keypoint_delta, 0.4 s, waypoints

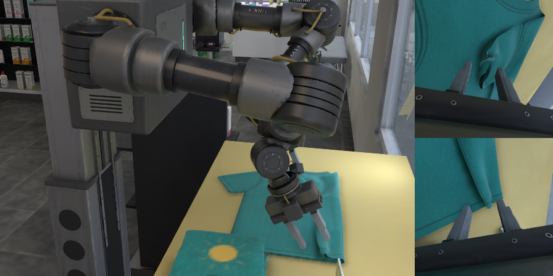R 227 587 856, 48 87 -12, 84 -50 -20, 45. L 227 583 1163, 43 90 -10, 88 -44 -20, 42. Base. Camera 1432, 0 38 93, 100 0 0

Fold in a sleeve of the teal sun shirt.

R477445511426508519440545516 L473461507448535511429505516 B500500500
